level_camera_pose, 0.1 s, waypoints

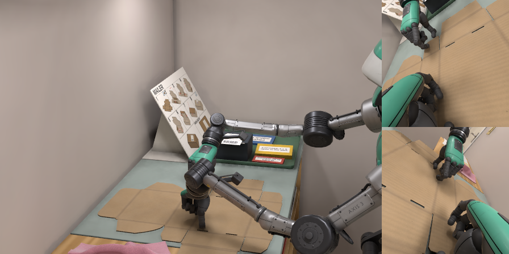R 35 727 1628, -9 98 -18, -43 -20 -88, 30, tips 15 15 108, 16 76 108, 6 43 74, -10 40 66, -21 39 60. L 21 737 1407, -2 100 0, 7 0 -100, 26, tips 16 -18 107, 16 -74 107, 6 -44 74, -10 -40 66, -22 -39 59. Base. Camera 736, 0 31 95, 100 1 0
R509682657491598482457480412030t500500500i500500500m500500500r500500500l500500500 L505684602498600500507500400026t500500500i500500500m500500500r500500500l500500500 B500500500

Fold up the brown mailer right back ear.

R508678655491598482457480412013t502506497l500500501 L505689601500600499508499400031t501501500i498492504
